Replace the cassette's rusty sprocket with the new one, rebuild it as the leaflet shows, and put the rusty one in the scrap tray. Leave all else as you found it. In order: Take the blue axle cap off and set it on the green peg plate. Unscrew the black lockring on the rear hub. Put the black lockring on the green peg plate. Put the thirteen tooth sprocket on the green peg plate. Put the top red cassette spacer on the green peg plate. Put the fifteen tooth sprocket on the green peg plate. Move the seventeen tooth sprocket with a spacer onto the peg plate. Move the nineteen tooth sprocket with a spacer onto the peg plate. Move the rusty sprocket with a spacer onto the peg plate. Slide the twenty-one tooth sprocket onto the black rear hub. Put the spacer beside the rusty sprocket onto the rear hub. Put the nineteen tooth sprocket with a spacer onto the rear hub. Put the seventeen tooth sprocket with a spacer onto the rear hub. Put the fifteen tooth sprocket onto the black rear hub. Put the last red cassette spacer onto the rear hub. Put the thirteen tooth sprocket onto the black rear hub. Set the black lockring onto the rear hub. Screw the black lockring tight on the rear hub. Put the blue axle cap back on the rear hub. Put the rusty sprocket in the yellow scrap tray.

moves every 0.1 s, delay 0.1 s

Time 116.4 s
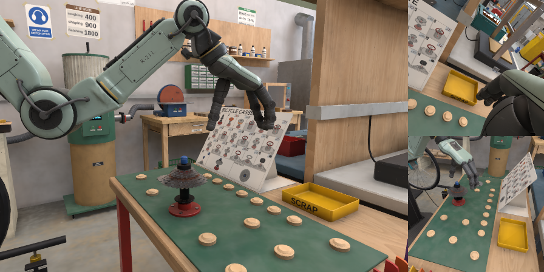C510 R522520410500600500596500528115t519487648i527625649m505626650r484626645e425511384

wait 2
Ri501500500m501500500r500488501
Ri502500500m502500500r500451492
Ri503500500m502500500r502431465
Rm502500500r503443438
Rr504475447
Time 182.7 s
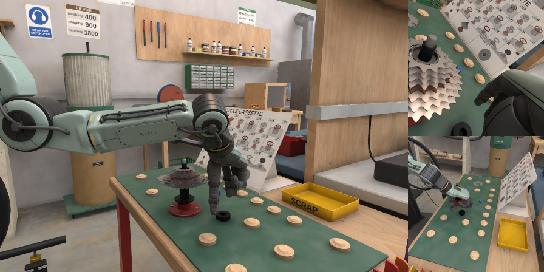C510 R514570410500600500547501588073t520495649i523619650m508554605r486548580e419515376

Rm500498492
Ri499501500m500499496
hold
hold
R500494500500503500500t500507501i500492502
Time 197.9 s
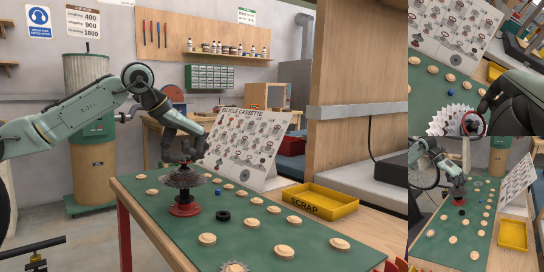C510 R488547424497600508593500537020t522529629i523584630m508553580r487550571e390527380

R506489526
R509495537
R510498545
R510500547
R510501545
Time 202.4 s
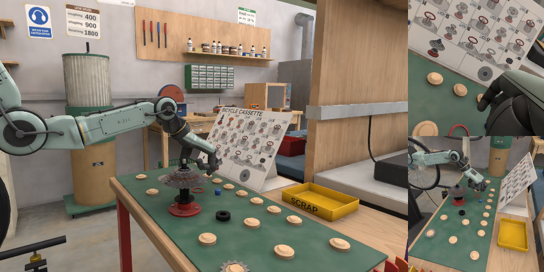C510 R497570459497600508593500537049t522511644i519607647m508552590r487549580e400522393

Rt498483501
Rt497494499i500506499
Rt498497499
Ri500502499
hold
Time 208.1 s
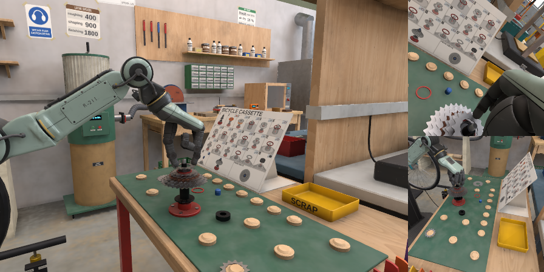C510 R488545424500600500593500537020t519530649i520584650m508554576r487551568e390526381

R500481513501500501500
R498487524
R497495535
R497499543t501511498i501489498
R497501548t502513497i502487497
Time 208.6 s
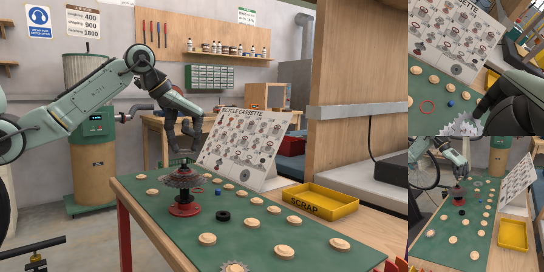C510 R487539436499600501593500537021t519530649i520584650m508554576r487551567e396524388

R497506549501500500500t501515496i502485496
R496513547t502517496i503483496
R496522542t502519495i503481495
R497529537t502521495i503480495
R498537528
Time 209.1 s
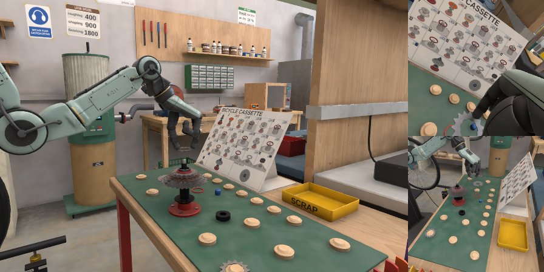C510 R486547462499600501593501537021t519529649i520584650m508554576r487551567e398522397

R499543520
R499544511
R499540504
R499533500
R500526499
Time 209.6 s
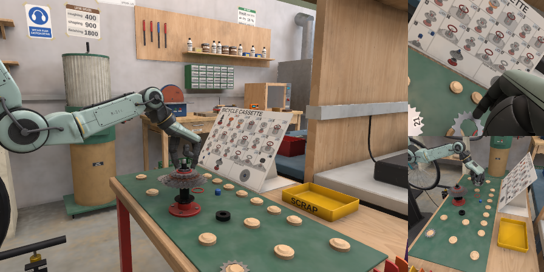C510 R485569470498600502593501537020t519530649i520584650m508554576r487551567e395522397

R500518499
R500512499
R500509499t502518496i502482496
R500507499t502512497i502488497r500501500
R500504500t501510498i501490498
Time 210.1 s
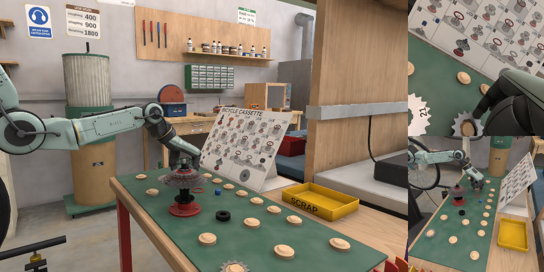C510 R485577470499600502593500537020t519530649i520584650m508554576r487551567e395523397

hold
Rt502512497i502488497
Rt502514497i502486497
Rt502515497
Rt501510498i501490498m500499503r500498503
Rt501502499i500498499m500498509r500498506
Rt501496500i500503500m500500509r500496509
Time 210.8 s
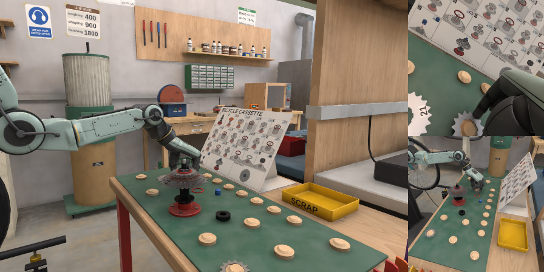C510 R485577470499600502593500537020t519529649i520584650m508554578r487551569e395523397

R500500500t501495500i500504500m500499509r500497508
R500494500t501495500i500504500m500500506r500499506
R500485500t500496500
R500473500t500499500
R500463499i500499500
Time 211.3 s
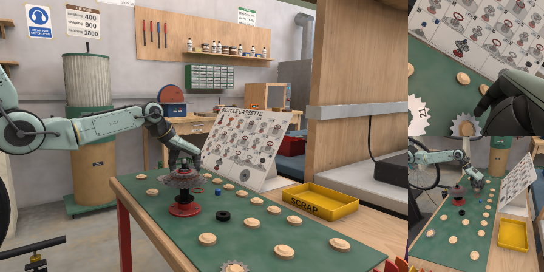C510 R485573470499600502593500537028t520524649i520588650m508553589r487548579e395523397

R501456495499500500500
R501452489
R502453480
R503458470t500498500i500502500
R503467460
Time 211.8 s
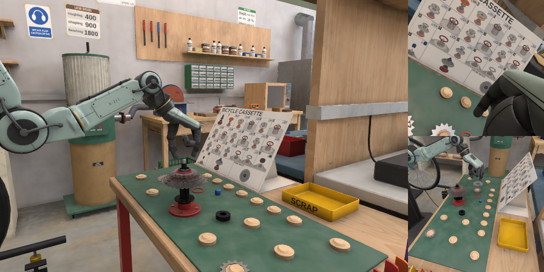C510 R486548464500600502593499537027t520524649i520588650m508553589r487548579e397522396

R503477453499500500500
R504487449
R504494449
R504498452499500501500
R503502456
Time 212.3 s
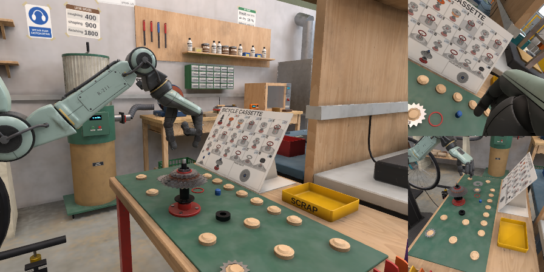C510 R487539437500600502593499537030t520522649i520590650m508553589r487548579e394525386

R502509467
R501516478
R501521488
R501524496
R500519500499500499500
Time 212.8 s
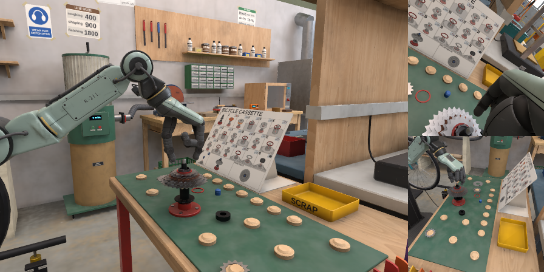C510 R488547424499600501593500537030t520522649i520590650m508553589r487548579e389527381

R500513500
R500508500
R500506500
hold
Ri500501500
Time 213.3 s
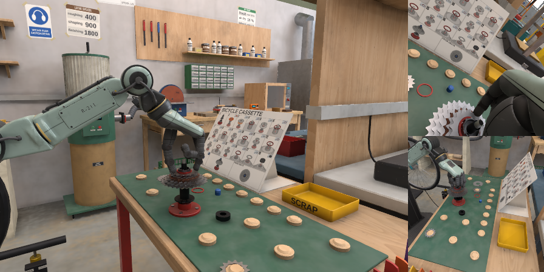C510 R488552424501600500593499537030t520522649i520590650m508553589r487548579e387527380

Rt500504500i500497500
Rt500507500i500494500
Rt500511500i500490500
Rt500501500i500498500
Rt501508499i501493499m500500499r500500499
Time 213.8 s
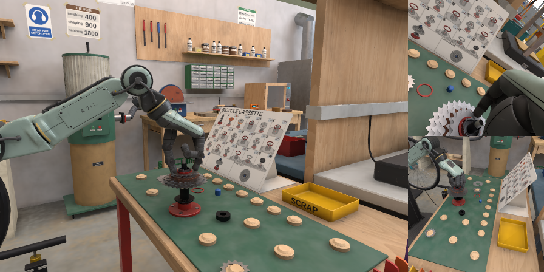C510 R488551424501600500593499537026t519525649i519587650m508553589r487548579e387527380

Rt501515497i502486497m500499496r500500496
Rt502520496i503482496
R500502500m500500496r500500496
R500497500m500500496r500500497
R500492500m500500496r500500497
R500488500m500500496r500501497
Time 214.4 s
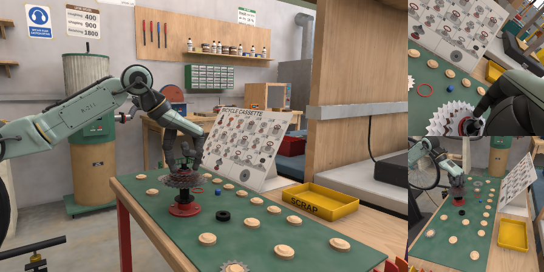C510 R488551424500600500593500537026t519525649i520587650m508552583r487548574e388527381

R500490500
Rm500500496r500501497
hold
R500500500m500501497r500501497
hold
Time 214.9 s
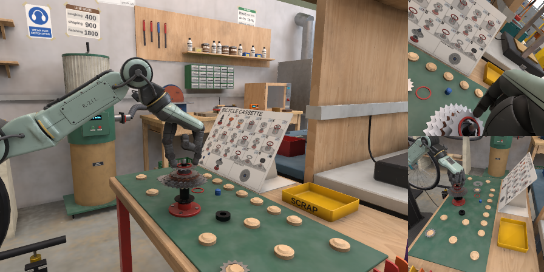C510 R488548424500600500593500537026t519525649i520587650m508552577r487550569e389527381

hold
R500493499m500501499r500502499
R501486499500500501500
R506482497
R513481494
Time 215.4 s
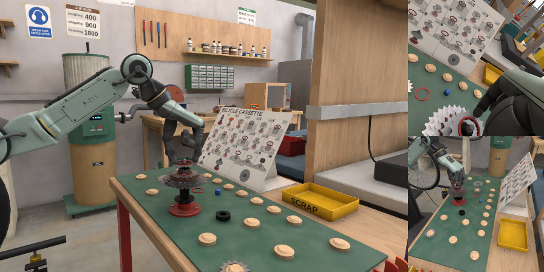C510 R488545423500600500593500537027t519525649i520587650m508554576r487552567e390526381

R524487490501500500500
R533494485
R540499481
R544501479
R545505479
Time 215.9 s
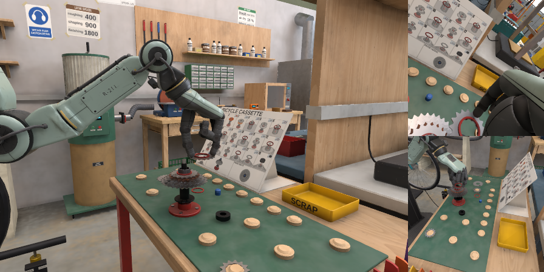C510 R506539416499600501593501537027t519525649i520587650m508554575r487552567e408521382

R544511480
R540520481
R535528483
R528537487
R520542491
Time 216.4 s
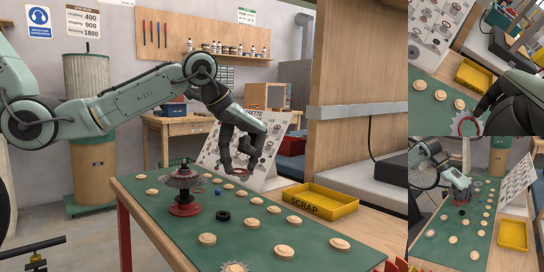C510 R528550405498600501593501537027t519525649i520587650m508554575r487552567e421514379

R511544495
R506541498
R502535499
R499527500
R498519501
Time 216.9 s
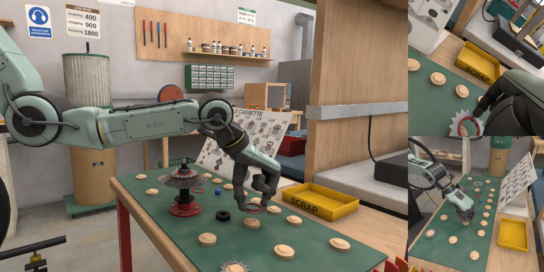C510 R533571403499600501593501537027t519525649i520587650m508554575r487552567e421514378

R499513501
R500509501
R500507500
R500504500
hold
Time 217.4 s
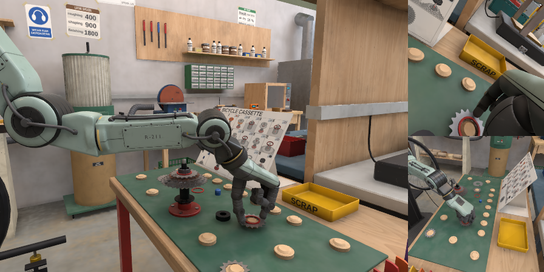C510 R533577403500600501593500537027t519525649i520587650m508554575r487552567e421514378

hold
Rt502517496i502484496m500500501r500499501
Rt501509498i501492498m500499506r500498505
Rt501499499i500501499m500499507r500497509
R500500500t500496500i499504500m500498510r500500508
R500494500t500495500i499505500m499499509r500499507
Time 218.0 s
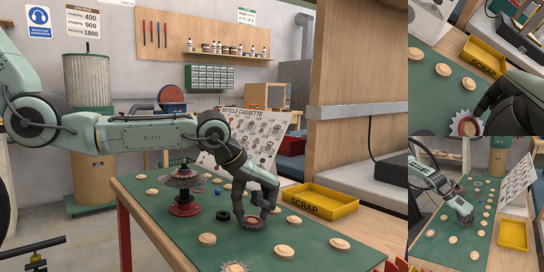C510 R532577403500600501593500537027t519524648i520588649m508553582r487549574e421514378

R500486500t500495501
R500476500t500498500i500501500
R499467501
R497459502t500501500r500500501
R493454504
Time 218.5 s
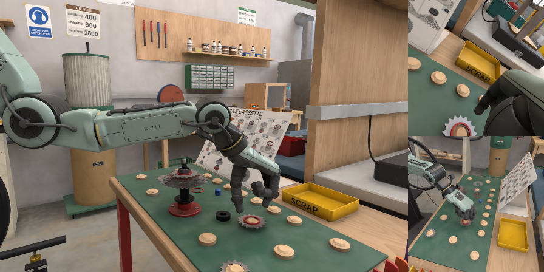C510 R532565403500600501593499537033t519520649i519592650m507552589r487549579e420515378

R485454507
R478458510499500501500t500498500i500502500
R469466514
R463474518
R459484519
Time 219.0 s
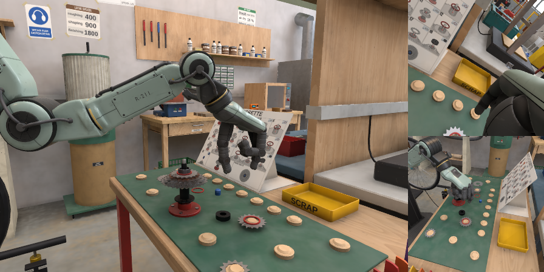C510 R520543409501600500593499537035t519519649i519594650m507552590r487549580e413518381

R456490521
R455496521
R457500520
R462503518
R469506515
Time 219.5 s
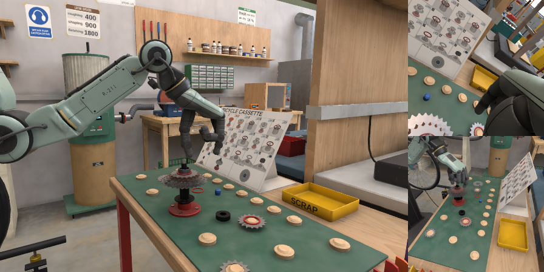C510 R497539420501600500593499537036t519519649i519594650m507552590r487549580e397524382

R479514510
R487522506
R495525502
R499522500500500500500
R500516500
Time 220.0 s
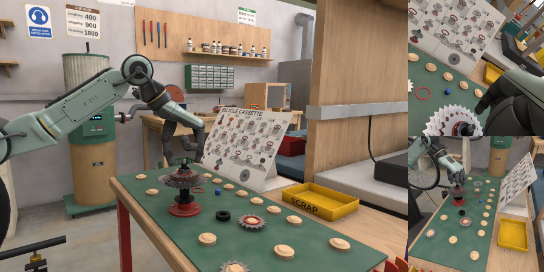C510 R488547424500600500593500537036t519519649i519594650m507552590r487549580e389527381

R499511500
R500507500
R500505500
R500504500
hold
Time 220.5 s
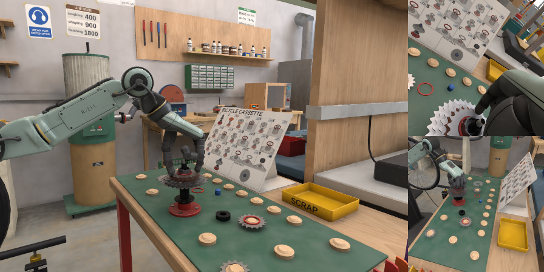C510 R488553424500600500593500537036t519518649i519594650m507552590r487549580e387527380

hold
Rt501504500i500497500
Rt501508500i500493500
Rt500511500i500490500
Rt500501500i500499500
Rt501508499i501493499m500501498r500500498
Rt501515497i502486498m501500496r500500496
Rt502520496i503481497
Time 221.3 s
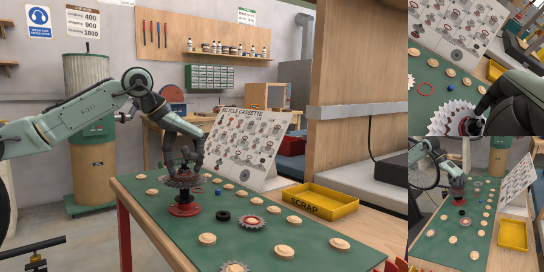C510 R488553424500600500593500537032t519521649i519591650m508552587r487549578e387527380

R500502500m500500496r500500496
R500498500m500500496r500500497
R500494500m500500496r500500497
R500490500m500500496r500501497
R500489500
